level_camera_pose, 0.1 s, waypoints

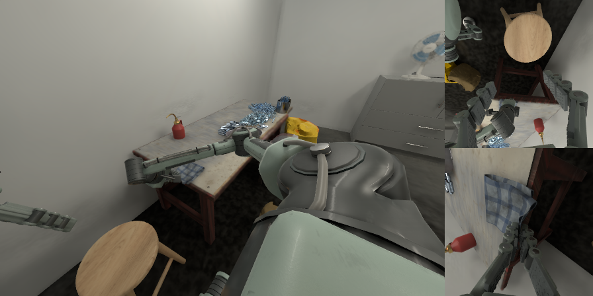R -205 456 482, 16 72 67, -42 67 -62, 4. L -349 277 168, 5 94 34, -99 0 14, 90. Camera 1022, 0 54 84, 100 0 0
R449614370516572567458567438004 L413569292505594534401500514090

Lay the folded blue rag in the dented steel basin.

R448615370516572567458567439000 L413569292505594535401500514090
